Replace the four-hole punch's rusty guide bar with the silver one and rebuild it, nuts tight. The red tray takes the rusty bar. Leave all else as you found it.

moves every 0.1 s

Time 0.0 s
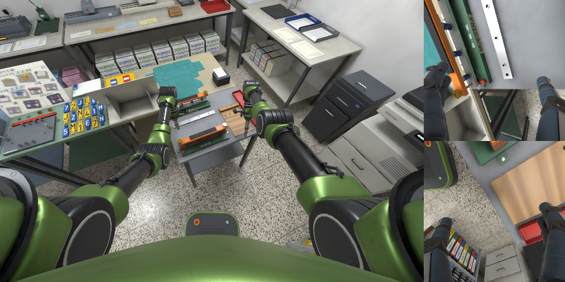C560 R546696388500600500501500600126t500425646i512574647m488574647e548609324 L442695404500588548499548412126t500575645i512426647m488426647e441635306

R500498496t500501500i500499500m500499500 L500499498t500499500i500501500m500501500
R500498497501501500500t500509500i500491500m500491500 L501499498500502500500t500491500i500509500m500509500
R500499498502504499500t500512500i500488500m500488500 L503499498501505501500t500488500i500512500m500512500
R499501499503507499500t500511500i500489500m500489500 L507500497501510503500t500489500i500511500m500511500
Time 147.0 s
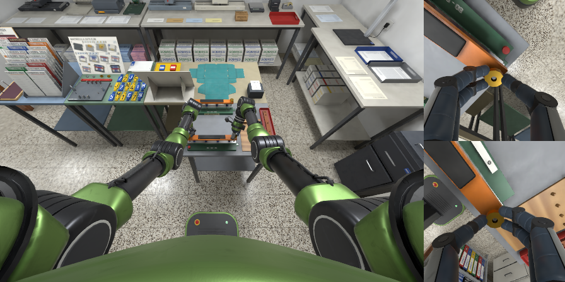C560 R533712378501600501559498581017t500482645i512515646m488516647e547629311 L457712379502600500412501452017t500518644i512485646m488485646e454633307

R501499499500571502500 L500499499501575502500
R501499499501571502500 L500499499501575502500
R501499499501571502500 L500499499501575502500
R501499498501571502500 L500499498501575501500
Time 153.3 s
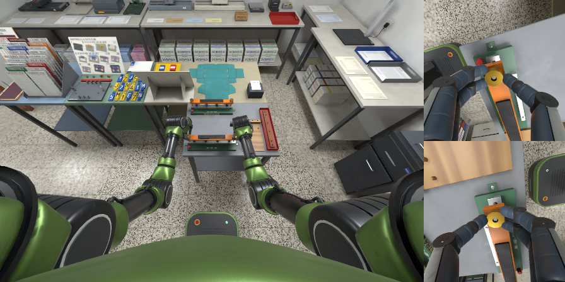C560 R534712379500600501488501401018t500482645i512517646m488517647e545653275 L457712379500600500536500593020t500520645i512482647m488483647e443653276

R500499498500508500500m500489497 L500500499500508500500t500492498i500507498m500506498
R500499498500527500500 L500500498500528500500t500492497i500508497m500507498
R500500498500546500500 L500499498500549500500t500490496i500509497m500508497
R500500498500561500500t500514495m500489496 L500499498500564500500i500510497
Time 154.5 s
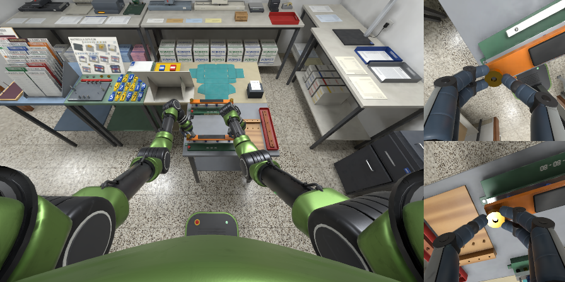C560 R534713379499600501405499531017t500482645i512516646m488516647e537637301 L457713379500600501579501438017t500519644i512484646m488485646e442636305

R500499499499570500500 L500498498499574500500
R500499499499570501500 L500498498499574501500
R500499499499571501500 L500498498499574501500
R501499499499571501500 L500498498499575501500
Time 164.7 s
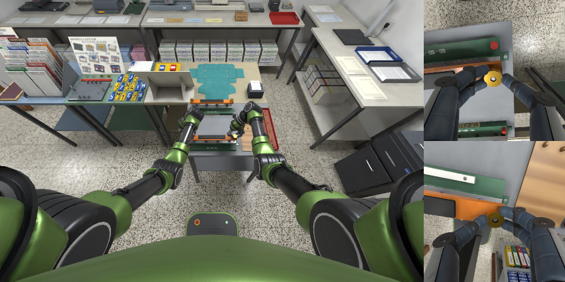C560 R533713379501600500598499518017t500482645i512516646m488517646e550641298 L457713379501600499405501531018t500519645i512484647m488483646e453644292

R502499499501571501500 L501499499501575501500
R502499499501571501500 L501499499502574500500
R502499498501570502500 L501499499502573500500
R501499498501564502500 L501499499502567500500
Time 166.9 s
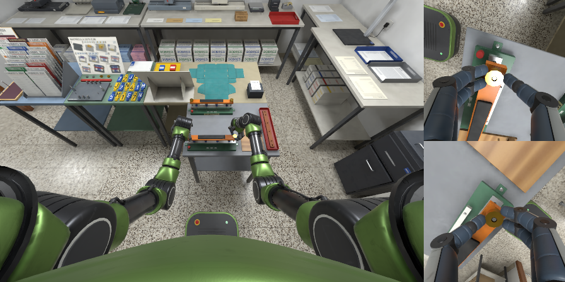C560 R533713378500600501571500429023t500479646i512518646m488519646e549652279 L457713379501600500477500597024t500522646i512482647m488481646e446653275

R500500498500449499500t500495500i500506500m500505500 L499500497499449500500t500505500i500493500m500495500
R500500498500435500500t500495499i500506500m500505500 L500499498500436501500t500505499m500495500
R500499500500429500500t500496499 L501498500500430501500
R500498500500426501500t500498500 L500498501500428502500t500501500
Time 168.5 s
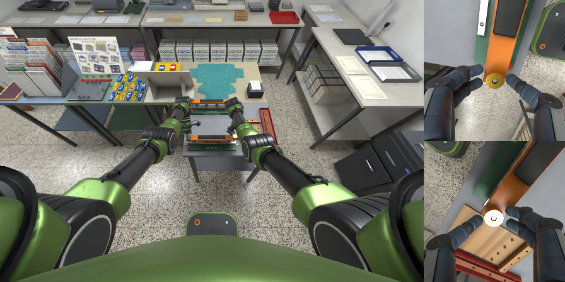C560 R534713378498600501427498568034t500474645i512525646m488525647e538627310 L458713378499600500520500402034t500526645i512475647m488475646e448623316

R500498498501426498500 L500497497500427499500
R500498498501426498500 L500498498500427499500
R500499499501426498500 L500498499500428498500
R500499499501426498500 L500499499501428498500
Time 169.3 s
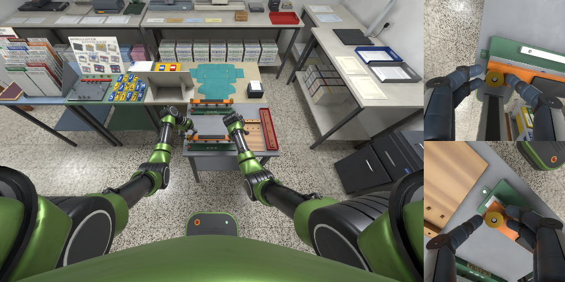C560 R533713378500600498438499422034t500474645i512525646m488525647e541649283 L457713379499600498597501524034t500526645i512475647m488475646e440646291

R500498499503431500500 L501498499502429500500
R501498500503449500500 L500499499502430500500
R500499501503471501500 L500499500502432500500
R500499501502488501500 L501498500503449500500
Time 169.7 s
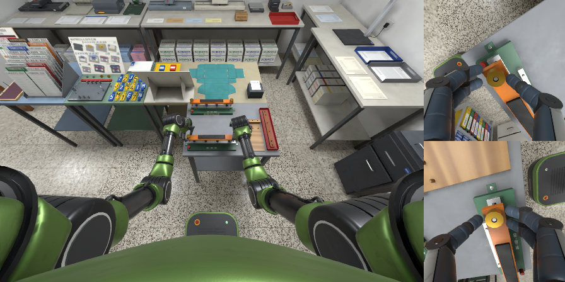C560 R533713379501600500487500401034t500474645i512525646m488525647e545653276 L457713379500600498552502585034t500526645i512475647m488475646e442652279

L501498501503470500500
hold
hold
hold
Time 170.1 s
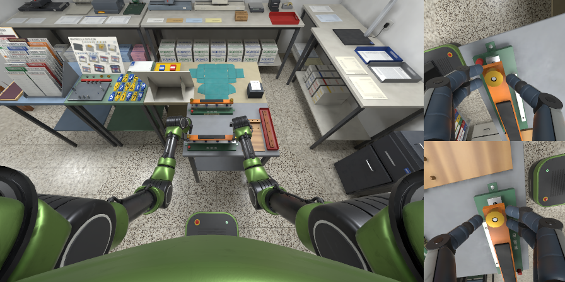C560 R533713379500600501489501401034t500474645i512525646m488525647e545653275 L457713379500600500537500593034t500526645i512475647m488475646e443653276

hold
Rt500505500i500496500m500494499 L500499499t500496500i500505500m500504500
hold
Lt500496500i500505500
Rt500505500i500496500m500495500 Lt500496500i500505500m500504500
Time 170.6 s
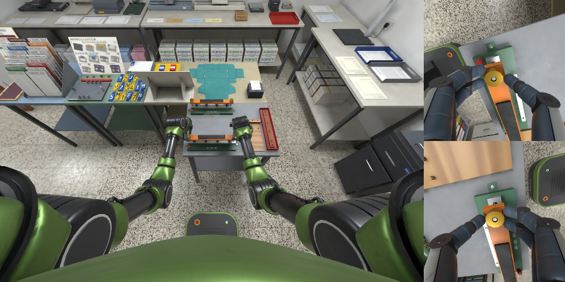C560 R533713379500600501488501401025t500478645i512521646m488520646e545653275 L457713379500600501537499593026t500523645i512479647m488479646e443653276

Rt500505500i500496500 Lt500496500i500505500m500504500
Rm500496500 Lt500496500i500505500
Rt500499500i500496500m500496500 Lt500501500i500505500m500504500
Rt500504499i500498500m500498500 Lt500497499i500502499m500502500
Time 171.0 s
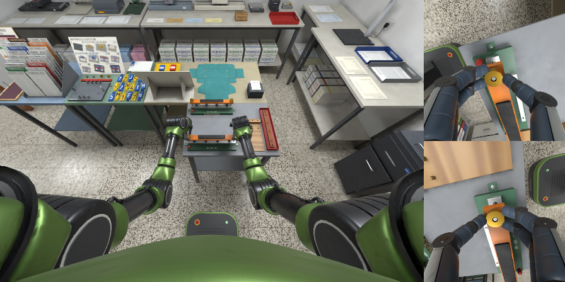C560 R533713379500600501488501401021t500480646i512519647m488517647e545653275 L457713379500600500537500593021t500520646i512483647m488482646e443653276

Rt500517493i500488496m500488496 Lt500484493i500512495m500512496
Rt500530485i500479491m500479491 Lt500471485i500521490m500520491
R500499499500507500500t500534480i500474488m500475488 L500499499500507500500t500467481i500525488m500525488
R500499498500525500500i500475488m500475488 L500499498500525500500i500525488
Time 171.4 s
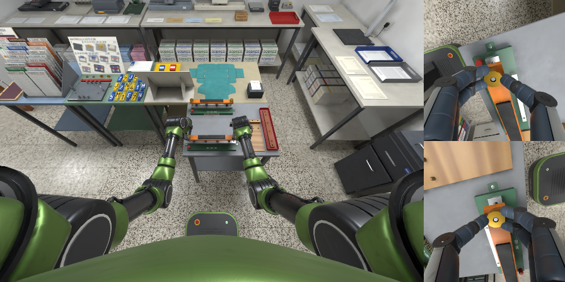C560 R533713379500600500485500401015t500484644i512517646m488515646e545653275 L457713379500600500540500592015t500517644i512485646m488484645e443653275

R500499498500545500500i500474488m500474487 L500499498500544500500t500470483
R500498498500561500500 L500498498500560500500
R501498498500569500500 L500498498500569499500
R501498498501573500500 L501498498500574499500
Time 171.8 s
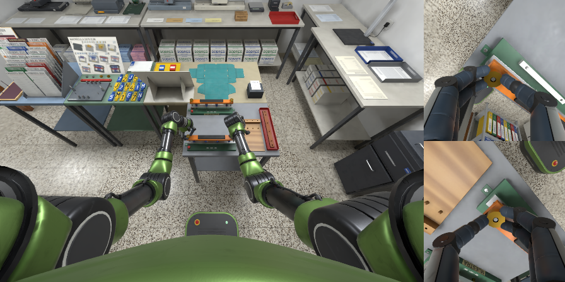C560 R533713379499600500436499423015t500484644i512517646m488515646e541650281 L457713379499600499581501558015t500517644i512485646m488484645e441650282

R501498498501575499500 L501498498500575498500
R500498498500575499500 L501498498500576498500
R500498498500575499500 L501498498500575498500
R500498499499575499500 L501498498499575498500
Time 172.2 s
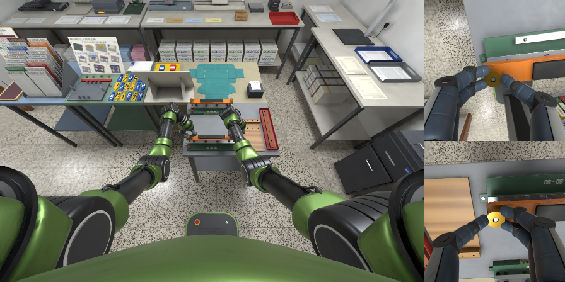C560 R534713379498600501400498506015t500484644i512517646m488515646e537642294 L457713379499600501595501469015t500517643i512485646m488484645e440642297

R501498499499575499500 L501498498499575499500
R500498499499575500500 L501498498499575499500
R501498499499575500500 L501498498499575499500
R501498499499576500500 L501498498499575500500
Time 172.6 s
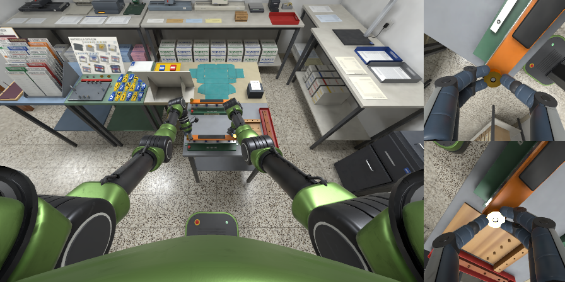C560 R534714379499600502437498577015t500483644i512516646m488515646e537629310 L458713379500600501541501409015t500517643i512485646m488484645e444629312

R501498499499572501500 L501498498498572500500
R501498499499563501500 L501498498498562501500
R501498499499553501500 L501498498499553501500
R501498499499546501500 L501498497499546501500
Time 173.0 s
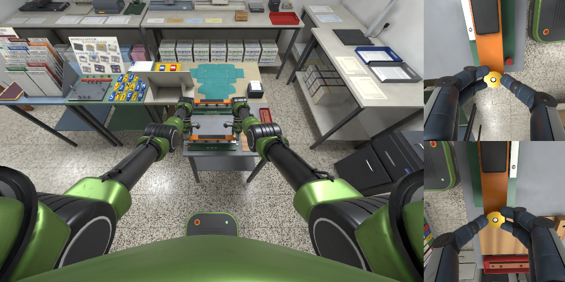C560 R534713379500600501500499600015t500483644i512516646m488515646e542620318 L458713379500600500475500403015t500517643i512485646m488484645e451621318

R501498498500540501500 L501498497500540500500
R501498498500532501500 L501498497500531500500
R501498499500524500500 L501498498500523500500
R501498499500518500500 L501498498500518501500
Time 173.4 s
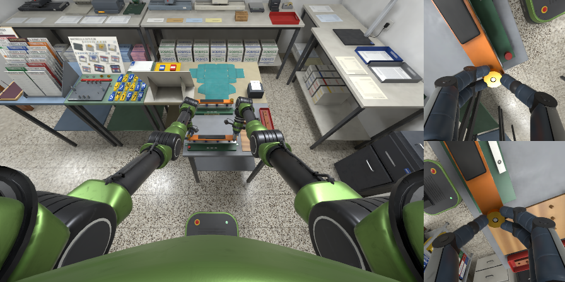C560 R534713378500600500533500595015t500483644i512516646m488515646e545625314 L458713378501600500444500417015t500517643i512485646m488484645e453626313

R501499498500497500500 L501498498500497500500
hold
L501498498
hold
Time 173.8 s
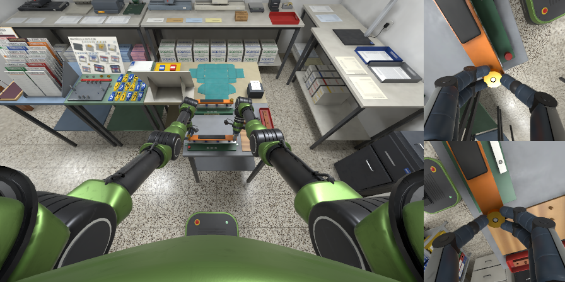C560 R534713378500600500528500596015t500483644i512516646m488515646e545624314 L458713378501600500448500415015t500517643i512485646m488484645e453626313

hold
R502498498501508501500t500531483 L502498498500506501500
R502497498501516501500 L502497498500513501500t500471484m500524488
R502497498501523501500 L502497497500518501500
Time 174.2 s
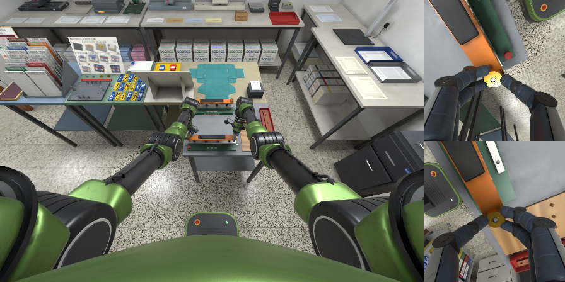C560 R534713378499600501536499593015t500483644i512516646m488515646e546626313 L458713378500600500442500419015t500517643i512485646m488484645e453627312

R502497498500525500500 L502497497500520501500
R502497498500527500500 L501497497500521501500
R502497497500527500500 L501497497500520500500
R502497497501527500500 L501497497500515500500
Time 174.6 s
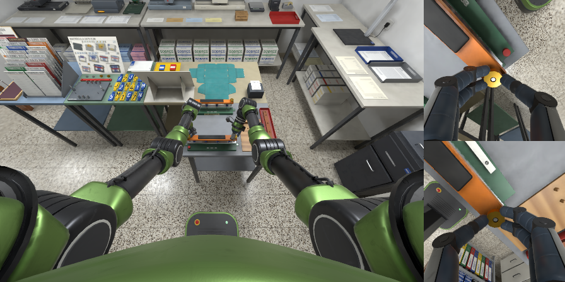C560 R534713377500600501560499580016t500483644i512517646m488515646e548631308 L457713377500600500426500433015t500517643i512485646m488484645e454630308

R502497497501527500500
R501497498500528501500
R500497499500526501500
R499497500500519501500t500531483i500472486m500483492
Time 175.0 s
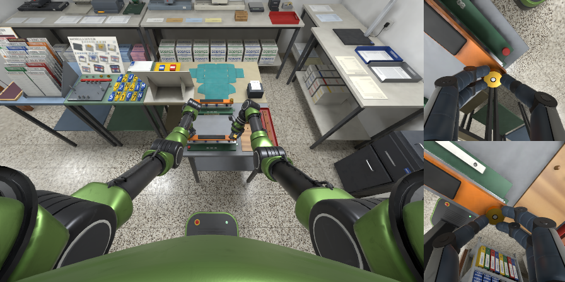C560 R534713377500600501580499560013t500484644i512518646m488508644e549636303 L457713378500600500423500437015t500517643i512485646m488484645e454632307

hold
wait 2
Ri500470485m500485493
hold
L502497497500505500500
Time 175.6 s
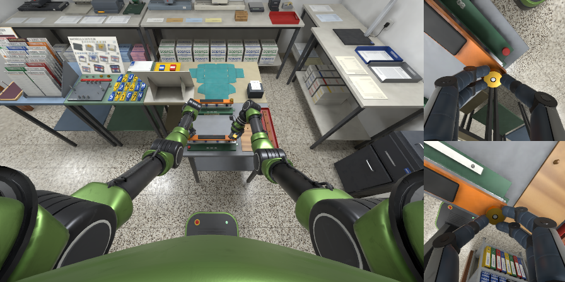C560 R534713377500600501583500556013t500484644i512518646m488509644e550637301 L457713378500600500423500437015t500517643i512485646m488484645e454631307

L502497497500512500500
L501498497500519500500
L501498497500523500500
L501498497500525500500
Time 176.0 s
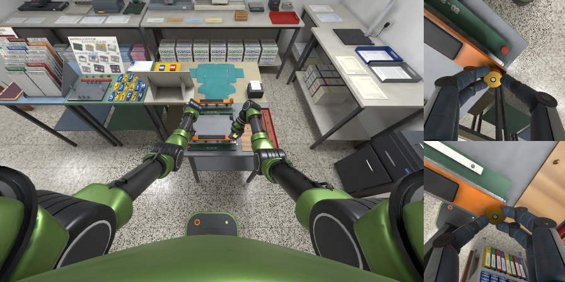C560 R534713377500600501583500556013t500484644i512518646m488509644e550637301 L457713378500600500414500449015t500517643i512485646m488484645e454634304

L501497497500526501500
L501497497500526501500
L501498497500525501500
Ri500469484m500486493 L501498497500521500500
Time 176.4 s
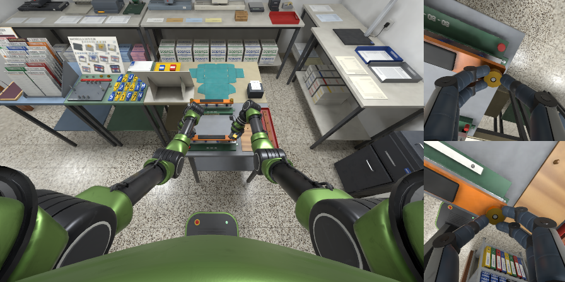C560 R534713377500600500583500556013t500484644i512518646m488509644e550637301 L457713378500600500404500472015t500517644i512485646m488484645e454638299

L501497497500514500500
R499497501501502500500
hold
Lt500471485i500525487m500525488
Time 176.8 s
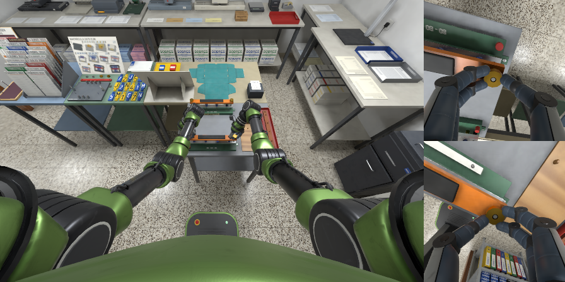C560 R534713377500600501583499556013t500484644i512518646m488509644e550638301 L457713378500600500401500486015t500517644i512485646m488484645e454640297

hold
Rm500487494 L501498497500502500500
L501498497500508500500
L501498497500514500500
L501498497500519500500
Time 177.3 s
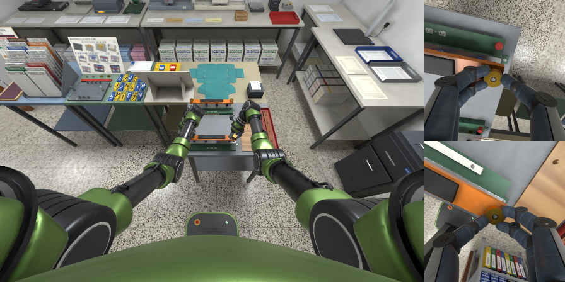C560 R534713377500600501583499556013t500484644i512518646m488509644e549638301 L457713378500600500400500491015t500517644i512485645m488484645e454641296

L501498497500521500500
L501498497500522500500
L501498497500522501500
L501498497500522500500
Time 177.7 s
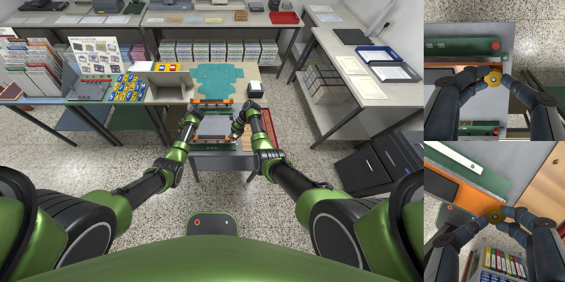C560 R534713377500600501583499556013t500484644i512518646m488509644e550638301 L457713378500600500401500513015t500517644i512486645m488484645e453644292

L500498497501521500500
Ri500468483m500488495 L500498497501516500500
hold
hold
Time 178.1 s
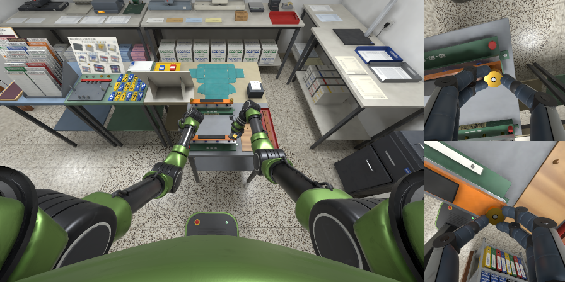C560 R534713377500600501583499556013t500484644i512518646m488509644e549638301 L457713378500600501405500531015t500517644i512486645m488484645e452646289

hold
hold
L501498497500507500500
L500498497500512500500
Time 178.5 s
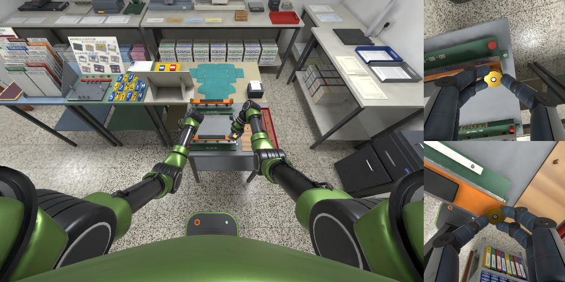C560 R534713377500600501583499556013t500484644i512518646m488509644e549638301 L457713378500600501405500532015t500517644i512486645m488484645e452646288

L500498497500517500500
L500498497500518500500
L500498497500519500500
L500498497500518500500
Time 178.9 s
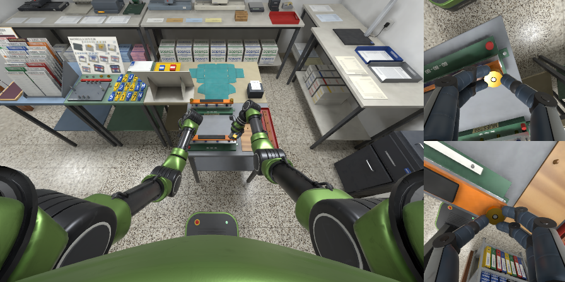C560 R534713377500600501583499556013t500484644i512518646m488509644e549638301 L457713378501600501412500548015t500518644i512486645m488485645e451648285

L500498497500514500500
Ri500468482m500488496
hold
hold
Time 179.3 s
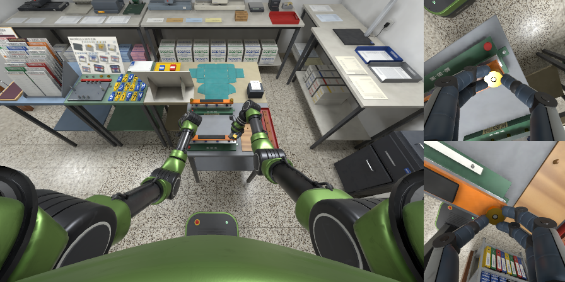C560 R534713377500600501583499556013t500484644i512518646m488509645e549638301 L457713378501600500418500557015t500518644i512486645m488485645e450649284

hold
L500498497500508501500
L500498497500514501500
L500498497500520500500
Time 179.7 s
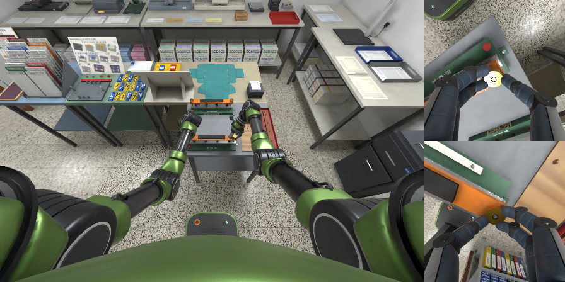C560 R534713377500600501583499556013t500484644i512518646m488509645e549638301 L457713378500600500423500563015t500518644i512486645m488485645e450649283

L500498497500522500500
L500498497500522500500
L500498497500521500500
L499498497500516500500
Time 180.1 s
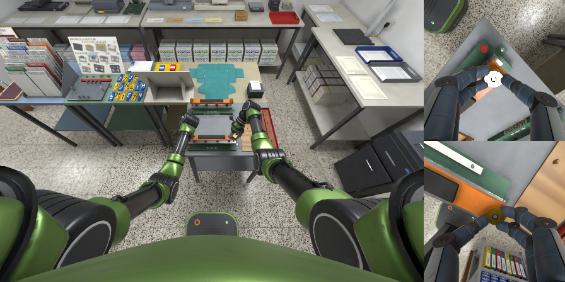C560 R534713377500600501583499556013t500484644i512518646m488509645e549638301 L457713378500600500438500579015t500518644i512486645m488485645e449651280

hold
hold
Rt500530484i500467481m500489495
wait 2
R500499498500500500500
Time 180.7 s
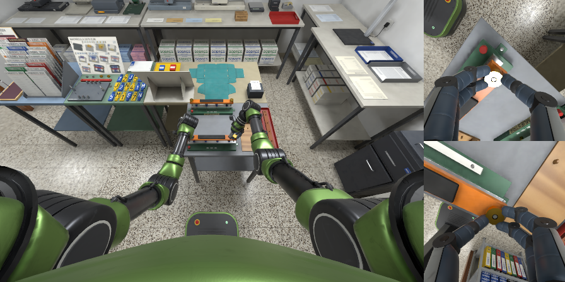C560 R534713377500600501583499556013t500484644i512518646m488509645e549637301 L457713378500600500442500581016t500518644i512486645m488484645e448651279

hold
hold
hold
R499498500501504500500t500519492i500479491m500494498 Lt500481492i500515494m500516493
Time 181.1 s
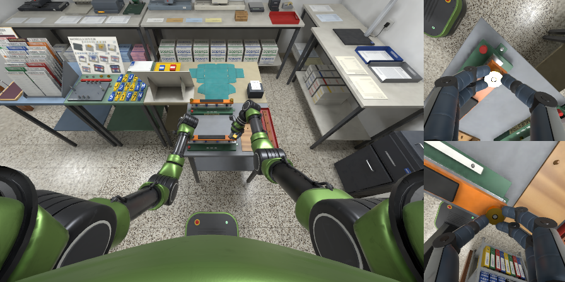C560 R534713377500600501582499557012t500484644i512518646m488508644e549637301 L457713378501600500442500581016t500518644i512486645m488484645e448651279

R499497501501507501500t500503499i500496499m500499500 L499497497t500497499i500503499m500503499
R498497501501511501500t500499500i500501500m500501500 L499496497t500501500i500499500m500499500
R498497501501516501500t500498500i500502500m500502500 L499494498t500502500i500497500m500498500
R498498501501525500500t500497500i500503500m500503500 L500487499t500502500i500496500m500497500
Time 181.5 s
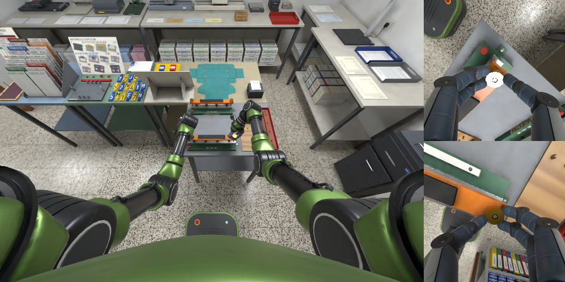C560 R533713377500600501589499546019t500480645i512521646m488512645e550639300 L457712378500600500443500582021t500522645i512484645m488482646e448651279

R499497501500531500500t500495500i500506500m500508500 L500478499t500505500i500491501m500493500
R499490500500526500500t500484500i500516500m500522500 L498465496t500516500i500483501m500484500
R500480499t500481500i500517500m500531500 L496455489t500516501i500481501m500482501
R501466494t500486500i500512500m500523500 L490454476
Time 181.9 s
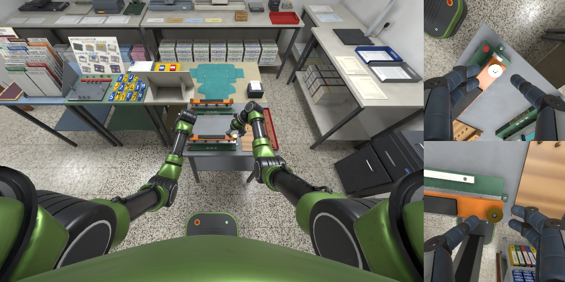C560 R533709378500600501598499522053t500465645i512535646m488534646e550642295 L456701377500600500443500582051t500535645i512468647m488467646e448652278

R504455488502502500500m500510500 L485459462i500491500
R510453475504500501500m500500501 L481467452t500502500
R515457462507500501500 L480473449
R520465451509500501500 L483480455
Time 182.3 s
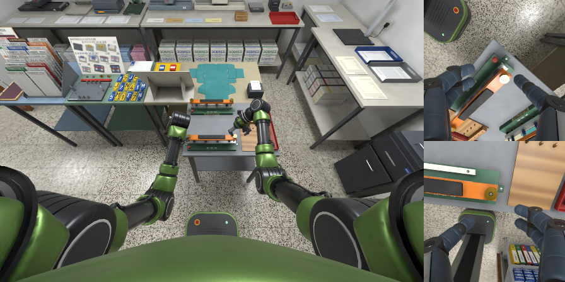C560 R537695370500600506598499521060t500461645i512538646m488538647e552648286 L450690363500600501443500582059t500539646i512462647m488463647e445656267

R521472449509500500500 L487486465
R518479456508500500500 L492492479
R514486467506500500500
R508492480
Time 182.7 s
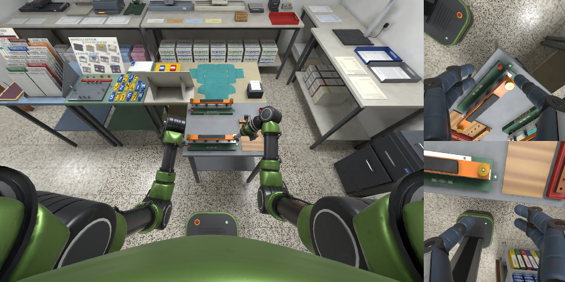C560 R542688358499599516598497520059t500461645i512538646m488538647e553655271 L448688357500600500443500582059t500539646i512462646m488463647e443658261

hold
hold
hold
hold
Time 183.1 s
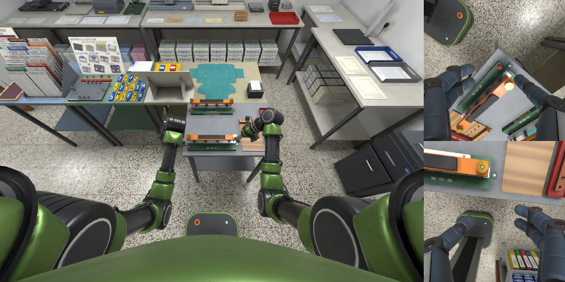C560 R543688356499599516598497520059t500461645i512538646m488538647e553656267 L448688356500600500443500582059t500539646i512462646m488463647e443657260

hold
hold
hold
hold
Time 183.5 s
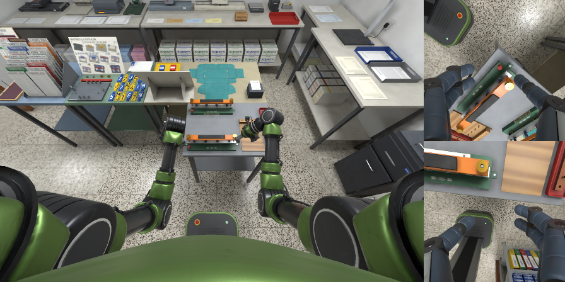C560 R543688356499599516598497520059t500461645i512538646m488538647e553656268 L448688356500600500443500582059t500539646i512462646m488463647e443658260

hold
hold
hold
hold
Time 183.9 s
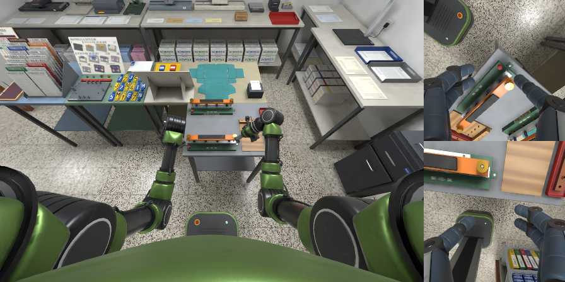C560 R543688356499599516598497520059t500461645i512538646m488538647e553655268 L448688356500600500443500582059t500539646i512462646m488463647e443657260

hold
hold
hold
hold
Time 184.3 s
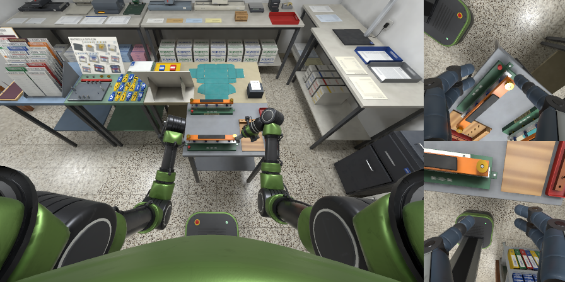C560 R543688356499599516598497520059t500461645i512538646m488538647e553655268 L448688356500600500443500582059t500539646i512462646m488463647e443657260

done
